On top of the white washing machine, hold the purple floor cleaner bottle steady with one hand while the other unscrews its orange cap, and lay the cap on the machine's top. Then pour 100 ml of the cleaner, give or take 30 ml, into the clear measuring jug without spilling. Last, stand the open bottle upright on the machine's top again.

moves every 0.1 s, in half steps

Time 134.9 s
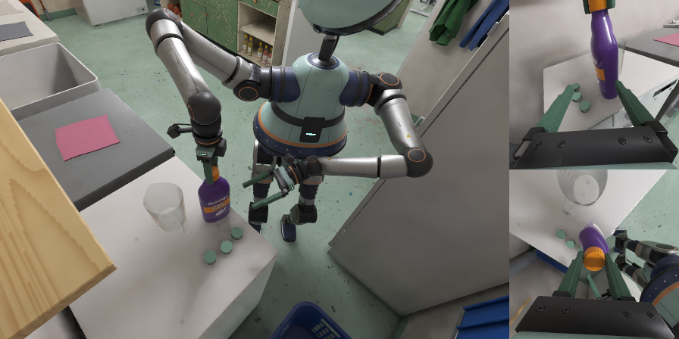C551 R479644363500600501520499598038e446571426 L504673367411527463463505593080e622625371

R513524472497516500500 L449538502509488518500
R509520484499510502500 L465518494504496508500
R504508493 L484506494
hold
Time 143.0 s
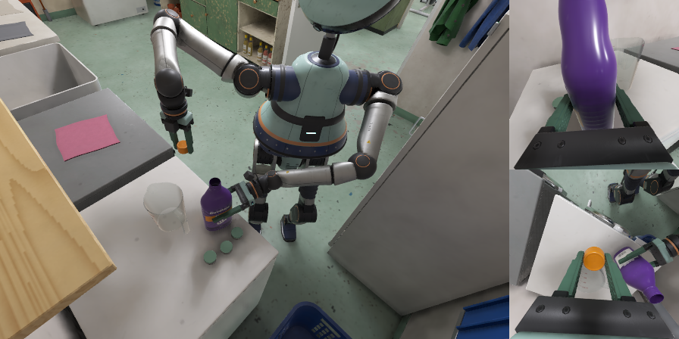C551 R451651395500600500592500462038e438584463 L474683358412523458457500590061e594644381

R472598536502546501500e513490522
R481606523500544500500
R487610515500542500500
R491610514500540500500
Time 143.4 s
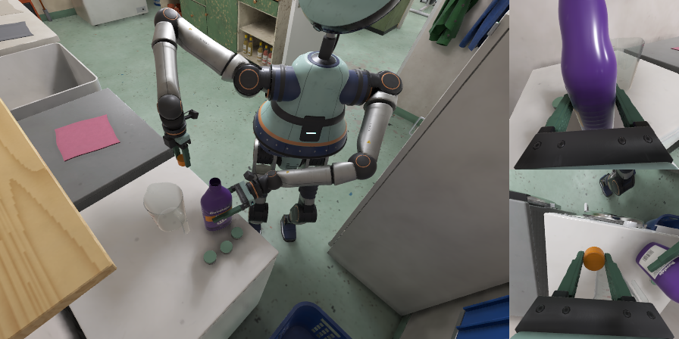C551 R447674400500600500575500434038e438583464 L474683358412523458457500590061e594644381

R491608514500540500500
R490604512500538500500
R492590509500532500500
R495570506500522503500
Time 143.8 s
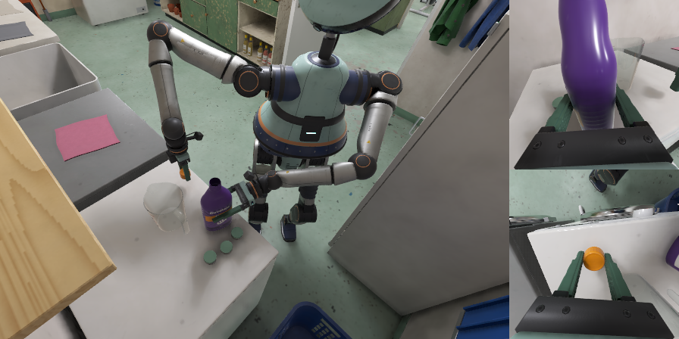C551 R445695402500600500555500417038e434589456 L474683358412523458457500590061e594644381

R497552503500514503500
R499542502500510500500
R499536502500508500500
R502530501
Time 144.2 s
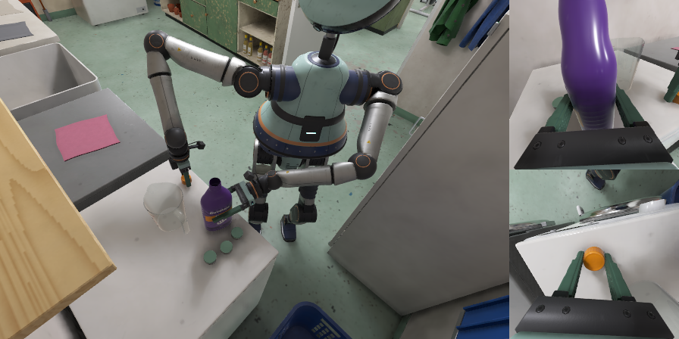C551 R445705402500600501549501413038e431594451 L474683358412523458457500590061e594644381

R500516500500502500500
hold
R500504500
hold
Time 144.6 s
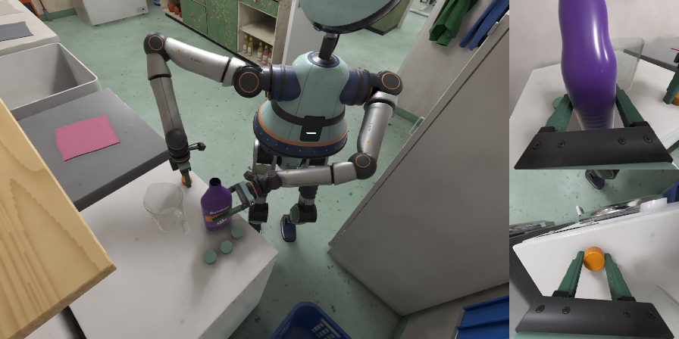C551 R445706402499600500548501413038e431595450 L474683358412523458457500590061e594644381

R500496500
hold
hold
hold
R500496500
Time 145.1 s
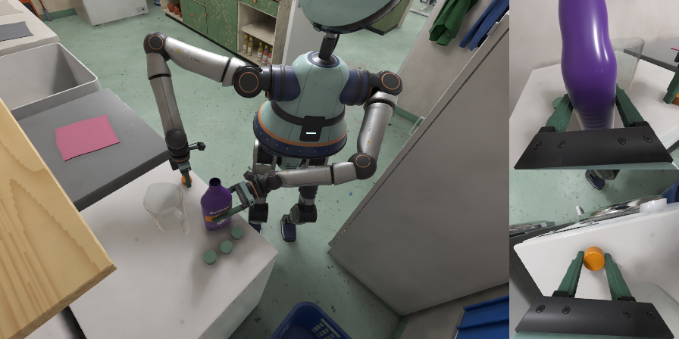C551 R445705402500600501549501413038e431595451 L474683358412523458457500590061e594644381

hold
hold
hold
R500500500500500500540 L500500500500500500519
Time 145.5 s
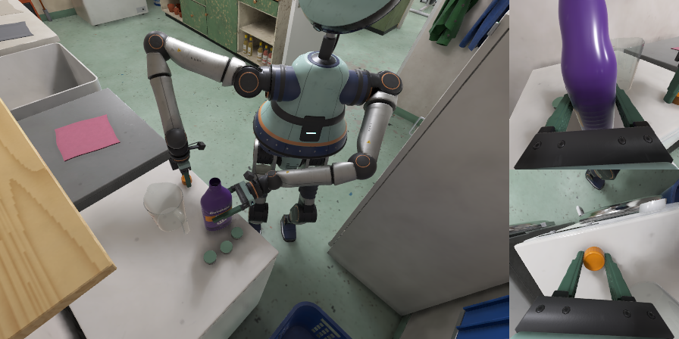C551 R445705402500600501549501413038e431595451 L474683358412523458457500590061e594644381

R500504500500500500540
R500504500500500500540
hold
hold
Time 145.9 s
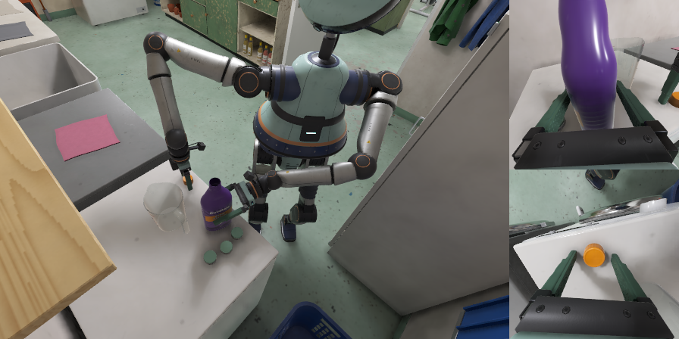C551 R445705402500600501549501413072e431595451 L474683358412523458457500590080e594644381

hold
hold
R500490500 L512496505
R500474500 L530492514
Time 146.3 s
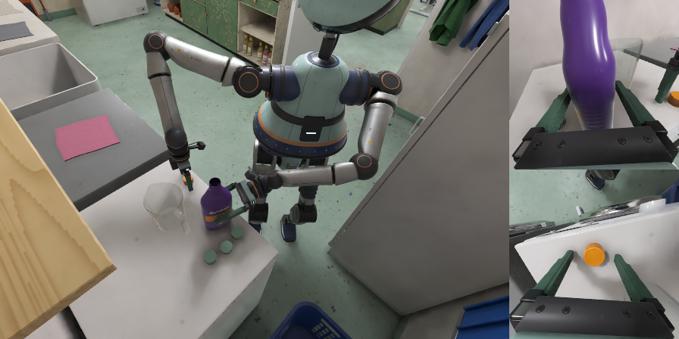C551 R445704402500600501549501413080e431595451 L476683359412523458457500590080e595644381

R519462495499504492500 L557486525
R553454490497512479500 L583480536
R588464483496520465500 L597476519500496500500
R612484476495526454500 L601476483500492500500
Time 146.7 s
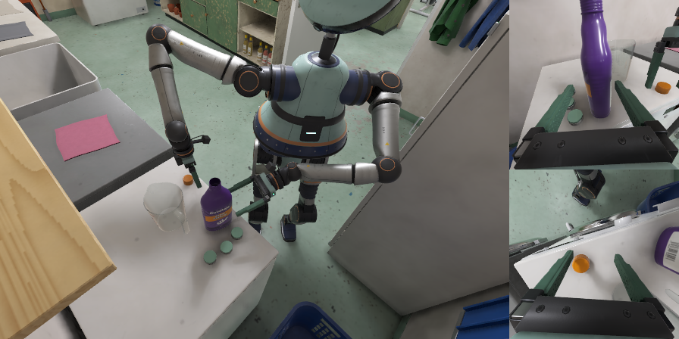C551 R459696400519598497538490408080e433591454 L494678364413523456455500589080e610640376

R622502470492528451500 L589482441501490498500
R621508466490528453500 L572486409503486497500
R622512464488528456500 L563490394503484497500
R617514460482528459500 L562490393503484497500
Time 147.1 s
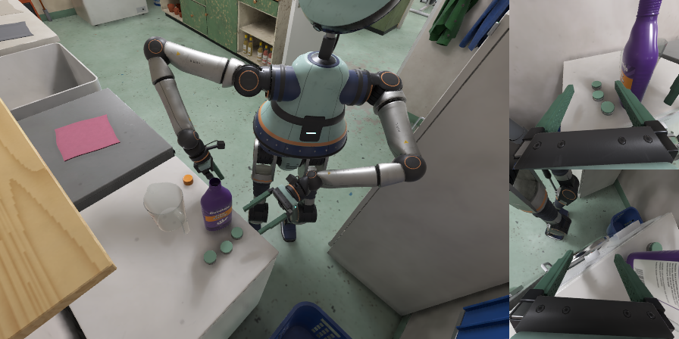C551 R485698392549585482511473404080e430599451 L510676344419526448446500584080e625634374

R599514463481526466500 L554492405501486498500
R570510470484520476500 L540494431501490498500
R554506473483518480500 L532494446501492498500
R549506473483516483500 L530494449501492498500e510482498
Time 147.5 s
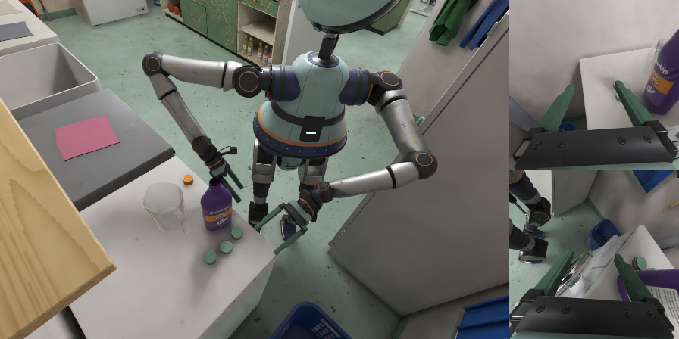C551 R501700385559571463491460409080e428608445 L519675329423527442440499580080e630631374

R551502470483516480500 L530496449501492498500e511484499
R545498465481520482500 L530496449501492498500e507486498
R538496464480522483500 L531496448501492498500
R534496463477522483500 L531496448501492498500
